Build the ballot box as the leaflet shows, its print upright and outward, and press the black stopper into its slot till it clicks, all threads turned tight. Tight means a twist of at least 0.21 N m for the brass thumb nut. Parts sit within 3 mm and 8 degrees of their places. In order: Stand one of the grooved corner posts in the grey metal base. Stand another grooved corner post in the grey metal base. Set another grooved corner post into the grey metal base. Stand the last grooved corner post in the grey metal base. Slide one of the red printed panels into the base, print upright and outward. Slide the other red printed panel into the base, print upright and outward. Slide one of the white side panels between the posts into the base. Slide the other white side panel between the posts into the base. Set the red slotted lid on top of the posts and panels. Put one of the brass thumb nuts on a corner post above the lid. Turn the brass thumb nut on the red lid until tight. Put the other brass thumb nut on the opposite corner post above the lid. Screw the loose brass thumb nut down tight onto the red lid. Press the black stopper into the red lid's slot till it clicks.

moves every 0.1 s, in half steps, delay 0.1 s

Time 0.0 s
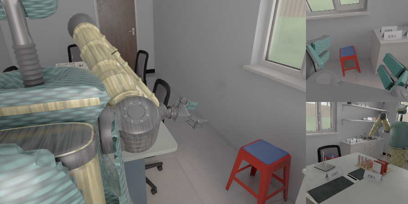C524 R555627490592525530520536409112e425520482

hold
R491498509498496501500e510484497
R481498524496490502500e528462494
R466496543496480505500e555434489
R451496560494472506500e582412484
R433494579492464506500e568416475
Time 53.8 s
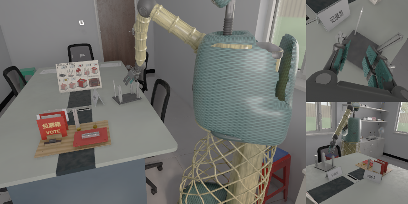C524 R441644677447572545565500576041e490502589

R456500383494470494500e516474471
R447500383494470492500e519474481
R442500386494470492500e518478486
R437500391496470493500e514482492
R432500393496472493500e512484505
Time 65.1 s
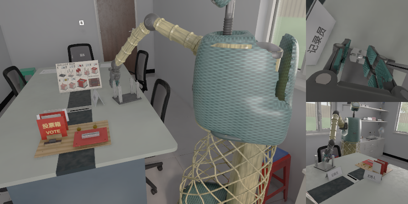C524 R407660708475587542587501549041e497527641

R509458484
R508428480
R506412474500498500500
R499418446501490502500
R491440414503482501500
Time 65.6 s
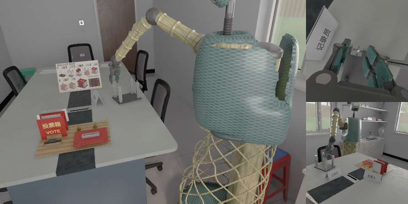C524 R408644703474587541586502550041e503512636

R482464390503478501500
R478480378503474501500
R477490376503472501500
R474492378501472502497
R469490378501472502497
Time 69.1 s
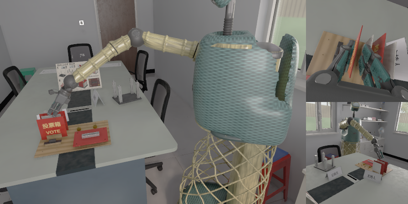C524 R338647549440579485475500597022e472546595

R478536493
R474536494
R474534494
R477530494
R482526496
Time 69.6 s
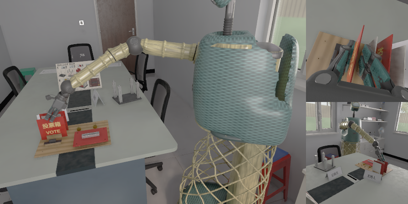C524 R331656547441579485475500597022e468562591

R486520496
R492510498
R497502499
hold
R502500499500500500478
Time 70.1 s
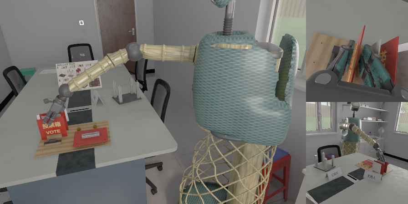C524 R329660546440579485475500597022e468566589

hold
R500500500
hold
hold
hold
R500480500
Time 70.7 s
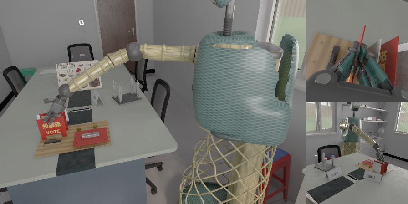C524 R329660546440579485475500597002e468566589

R500456500
R502430499
R502412499
R502398504
R506392508500504500500
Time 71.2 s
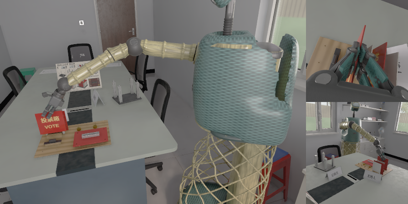C524 R329644546440579485476500597002e470553592

R513390520500510500500
R520394533501516497500e526412515
R528406553501524497500
R538420571499532498500
R546442587502540499500
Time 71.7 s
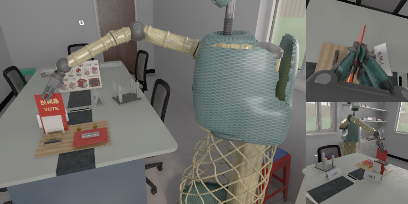C524 R333619554439579492487501599002e475533594

R552460597502546499500
R554480602501548497500
R557492608501550497500
R558500609501552497500
R558500609501552497500
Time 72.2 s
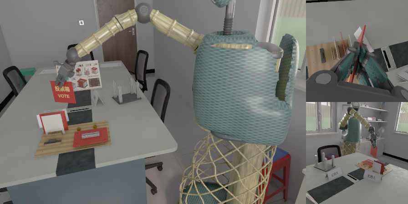C524 R347609579441579515527501596002e486509590

R559500607501552497500
R560500609501552497500
R560502609501552497500e511484492
R559500607501552497500e509490500
R559502607501550497500e505494504
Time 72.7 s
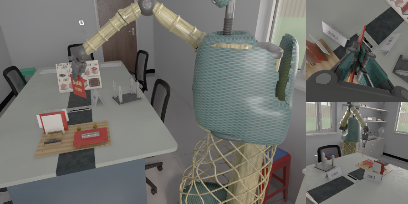C524 R365609611457580542571502570002e492500585

R559502607502550499500e502498508
R559500607502552499500e499502512
R559500607499552498500
R558500605499550498500
R559502607500550500500
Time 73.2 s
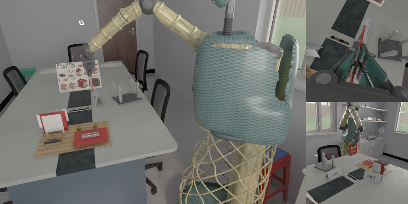C524 R380609636478581555594501535002e493499589

R561502606500552500500
R560502604499552498500
R558502605499550498500
R559500607500550500500
R561500606502550499500
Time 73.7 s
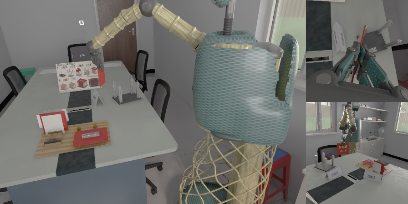C524 R396609664505582557599501489002e492503599

R559500602500550500500
R559500602500550500500
R559500602500550500500
R557498603500550500500
R557498603500548500500
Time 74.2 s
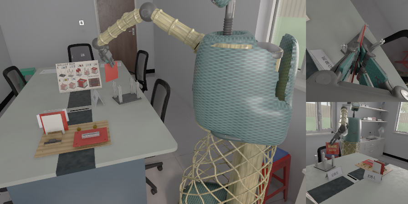C524 R414609695532582547581501441002e492514618

R558498601500548500500
R554502593500546500500
R543510572500536500500
R529520550502524499500
R515524524502512499500
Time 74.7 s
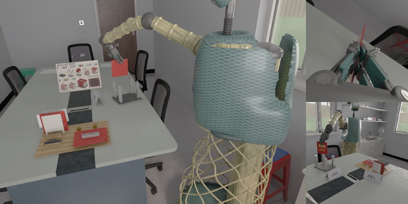C524 R427611718547583530554501416002e493526633

R505526504
hold
R500504496
hold
hold
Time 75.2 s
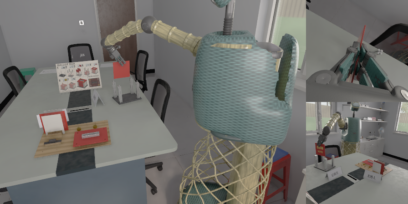C524 R429616721549582528549501413002e492531636

hold
hold
hold
R499496498
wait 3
R501508497
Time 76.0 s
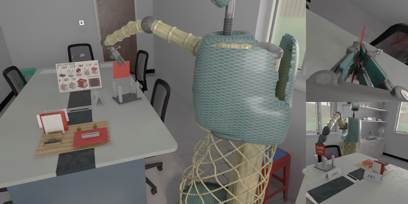C524 R429615721549582529549501413002e492531636

R501516497
R501518497502500499500
R501514497
R502512499500500500500
R503508501
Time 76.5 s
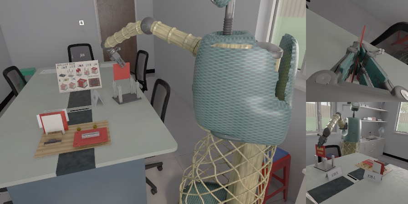C524 R429620721549582529549501413002e491532636

R503508501
R502510499
R502510499
R502508499
R502504499
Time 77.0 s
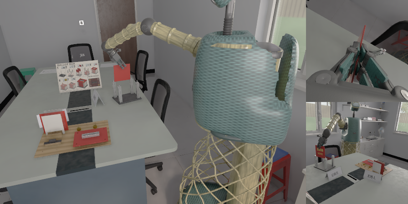C524 R429623721549582529549501413002e491534636

hold
hold
R494514494503500496500
R489532492505500493500
R490554494
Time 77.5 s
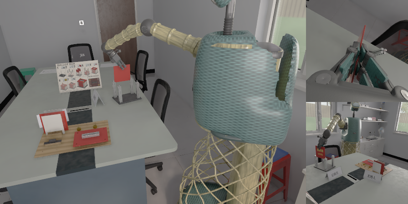C524 R429625720551581529549501413002e490535636

R496564497
R502570499
R502570499
R499572498
R499570498
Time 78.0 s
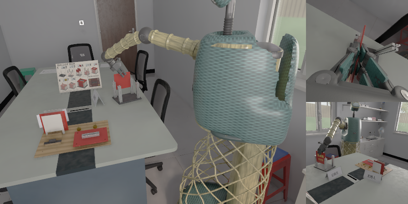C524 R428643720552580530549501413002e487548636

R502562499
R502550499
R499536498
R499524498
R499510498
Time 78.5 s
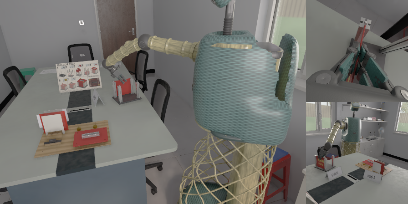C524 R428658720552580531549501413002e485559637

R501502497
hold
hold
R500500500500500500514
hold
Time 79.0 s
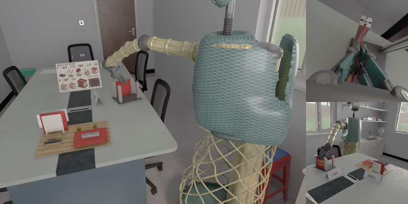C524 R428658720552579531549502413004e485561637

hold
R502498499
hold
hold
hold
hold
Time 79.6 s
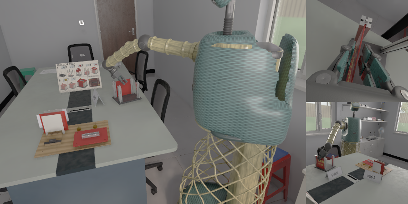C524 R428659720552580531549502413020e485561637

R492480493
R483456489
R483428484500498500500
R484414479500492500500
R473420453501476497500e502412461
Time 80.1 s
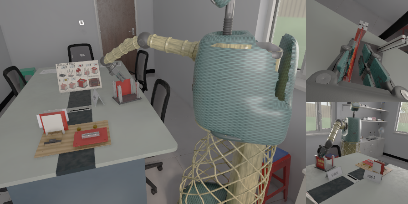C524 R424646718551580532552501414020e485552634

R457440423501458497500e493404436
R445464400503446496500
R440482391503440496500
R439490390504438498500
R438492392504440498500
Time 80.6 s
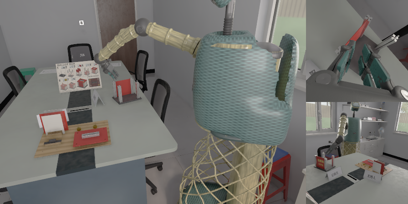C524 R412637696535578552583501444020e482533617

R437492391504440498500
R436492389504440498500
R439490390504440500500
R440490391503440501500
R439492390503440501500e509464436
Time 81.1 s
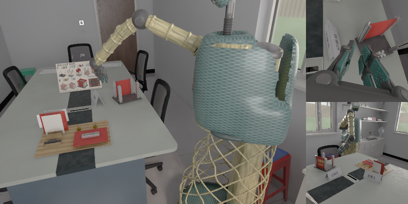C524 R395635667502575567600501496020e481519593

R437492391503440501500e510470438
R437492391503440501500e509476436
R438492388503440501500e508480439
R439492390504438503500e507484442
R437492391502438504500e507488449
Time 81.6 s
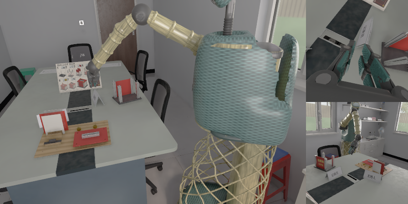C524 R376632634461572558583500555020e483511572

R437494391502440504500e507490478
R436490389502440504500e507488512
R437492391500438504500e505492538
R436492389500438504500e503498569
R436490389500438504500e498510594
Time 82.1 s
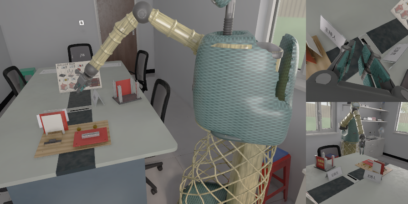C524 R361631607436570533546500589020e485509573

R435486390498438505500e493522581
R436488392498440505500e487534557
R436498393498442505500e479548538
R439520406498448505500e472566533
R446548424498458505500e464584530
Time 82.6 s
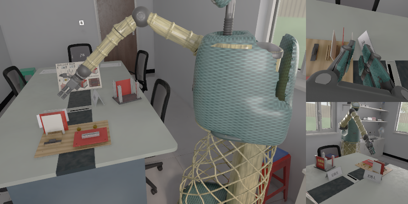C524 R343630576426567493490500600020e480518585

R455572445497468504500
R466580475496484502500
R479562495
R489544501499500503500
R494522506
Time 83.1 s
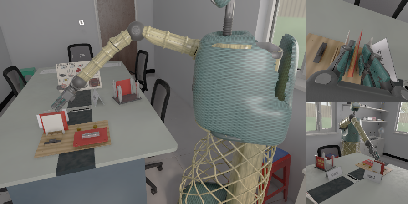C524 R336647567428566481475500597020e473538590

hold
hold
hold
hold
R500500500
hold
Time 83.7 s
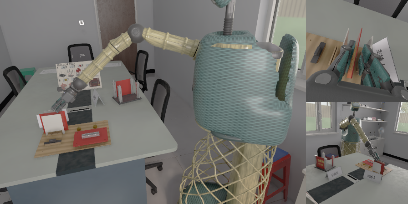C524 R335648568427566481475500597020e473539591

R501500502
hold
hold
hold
R487512498
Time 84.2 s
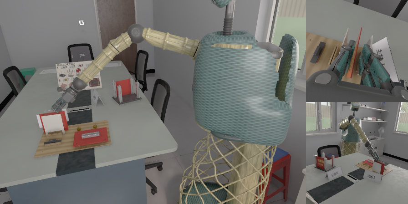C524 R335649568427566481475500597020e473539591

R475522495
R468530490
R468528490
R470528491
R472524494
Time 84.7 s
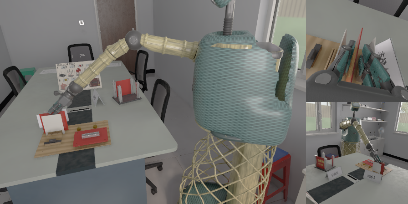C524 R328656567427566481475501597020e469551580

R477522494
R481518494
R489508497
hold
hold
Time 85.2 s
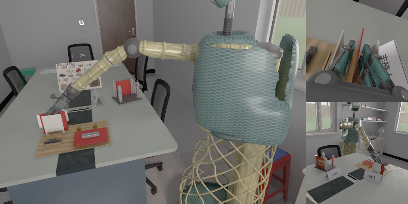C524 R323659565427566481475500597020e467558575

hold
hold
R500500500500500500480
hold
hold
hold
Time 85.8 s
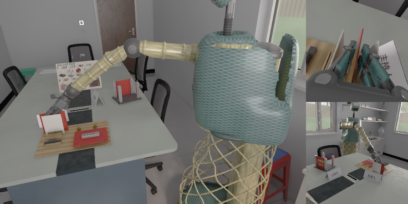C524 R323659566427566481475500597006e467558575

hold
hold
R502478499
R502456499
R500428500
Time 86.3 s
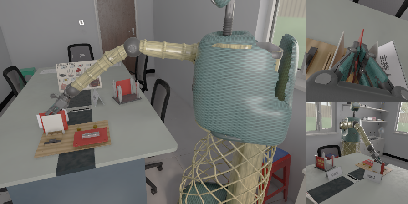C524 R323657566427566481475500597002e468557575

R502410499
R505396504e518422486
R511390508
R520390521500498500500
R530394531
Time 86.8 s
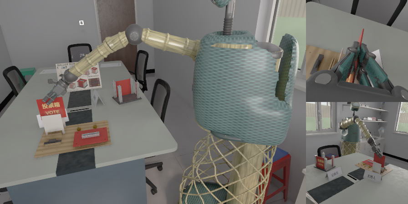C524 R325631567427566481475500597002e472538572

R544408549501496497500
R557422565501496497500
R570444576499494498500
R577464586499494498500e552426602
R580482591501494497500e552442611
